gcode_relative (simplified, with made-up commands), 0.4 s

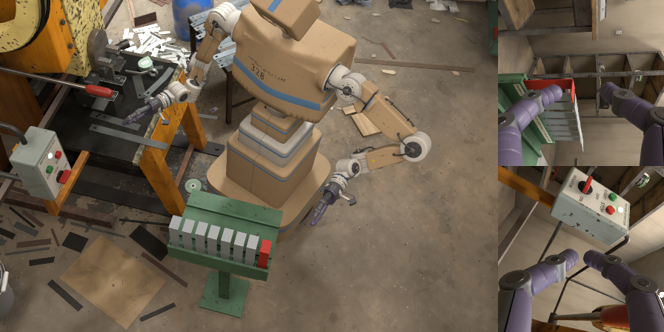R 538 -325 220, 98 -19 5, 5 45 89, 4, tips 0 -11 146, 0 10 146. L 448 429 204, 100 4 -6, 6 -2 100, 36, tips 0 26 146, 0 -26 146. Base. Camera 1246 654 1655, -48 -30 -83, -59 81 5

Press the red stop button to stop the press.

T1 G91 G1 X2.1 Y-0.1 Z-2.5 A0.0 B0.1 C0.0 S3.9
T2 G91 G1 X1.7 Y-0.2 Z-2.2 A0.2 B0.1 C0.1 S35.8
M100 (base) -13.6 43.4 11.7
